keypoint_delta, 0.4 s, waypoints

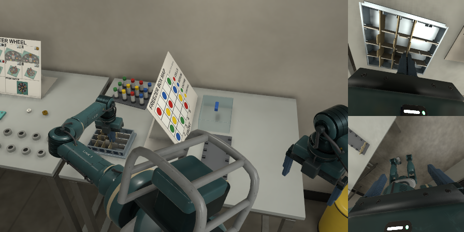R 311 676 479, 0 100 0, 69 0 -72, 110. L -296 1072 1018, 0 100 0, 97 1 -25, 1. Base. Camera 1122, -1 68 73, 100 2 0

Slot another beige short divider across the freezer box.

L500503500496500501504500499 B499500500
